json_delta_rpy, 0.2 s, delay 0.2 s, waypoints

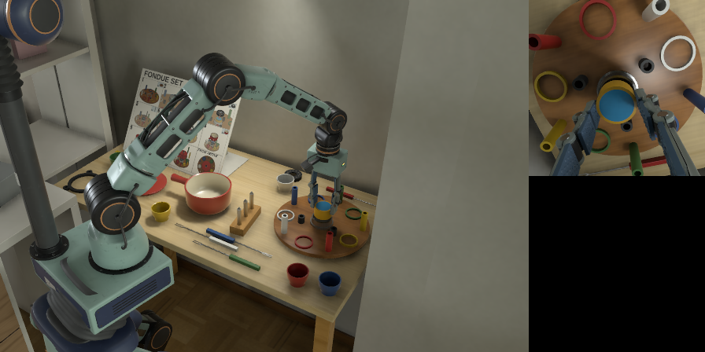R 583 -177 89, 3 0 -100, -20 98 -1, 50. Base. Camera -423 -888 997, 61 57 -56, 69 -72 1

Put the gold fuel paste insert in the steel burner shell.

{"arm": {"position": {"x": -1.8, "y": 1.8, "z": -5.3}, "rotation": {"roll": 0.8, "pitch": -3.4, "yaw": 0.0}, "grip": 0.30}, "base": {"forward": 0.0, "left": 0.6, "turn_left": 0.0}}
